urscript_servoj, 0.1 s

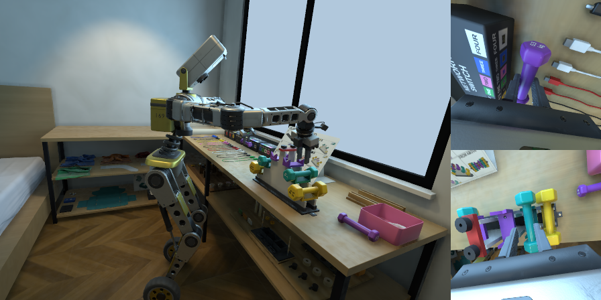R joints 89 39 -81 58 -82 81 -10, 609 -255 216, 18 29 -94, 49 -85 -17, 32. L joints 93 72 -121 64 -100 61 -63, 418 652 67, 3 37 -93, -88 -43 -20, 24. Torso joints 407. Base. Camera 298 -1192 471, -3 97 -25, 100 5 8
servoj([1.5591, 0.6723, -1.4218, 1.0153, -1.4331, 1.4158, -0.1663]) # right
rq_move(180) # right
servoj([1.6198, 1.2628, -2.1036, 1.1085, -1.7425, 1.0686, -1.1010]) # left
rq_move(199) # left
set_torso([0.407])
set_base([0.000, 0.000, 0.0000])

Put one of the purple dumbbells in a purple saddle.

servoj([1.5583, 0.6742, -1.4216, 1.0172, -1.4330, 1.4148, -0.1664]) # right
servoj([1.7043, 1.3369, -2.0859, 1.3481, -1.8516, 1.1540, -1.0684]) # left
rq_move(254) # left
set_base([0.000, 0.000, -0.0001])
